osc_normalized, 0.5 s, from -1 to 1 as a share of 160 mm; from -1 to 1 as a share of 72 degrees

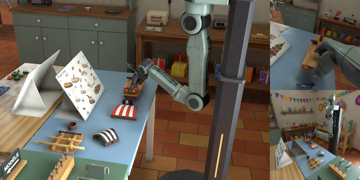R 455 -196 91, 41 4 -91, 7 -100 -1, 56, tips 19 18 149, 31 92 150, 8 93 150, -13 52 68. Base. Camera -81 1479 963, 26 -85 -45, -95 -30 1

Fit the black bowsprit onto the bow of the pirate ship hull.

[0.000, 0.000, 0.000, 0.000, 0.000, 0.000, -0.38, 0.005, -0.063, 0.000, 0.002, 0.083, 0.000, 0.003, 0.080, 0.001, 0.000, -0.017, 0.064, 0.000, 0.000, 0.000]
